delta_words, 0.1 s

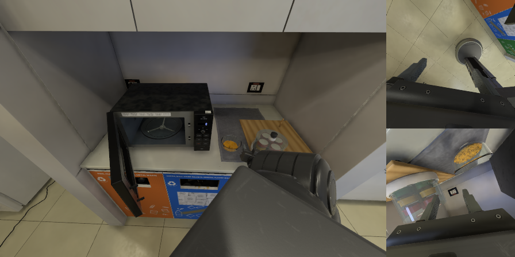R 308 571 507, 20 34 92, -94 -20 28, 56. L -444 273 -128, 0 100 0, 88 0 47, 110. Base. Head -48 40. Camera 1593, 0 64 77, 100 0 0

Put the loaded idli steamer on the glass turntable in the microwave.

R right 22 up 24 near 35 tipaway 5 cw 2 tipright 5 L right 0 B500500500 E500500
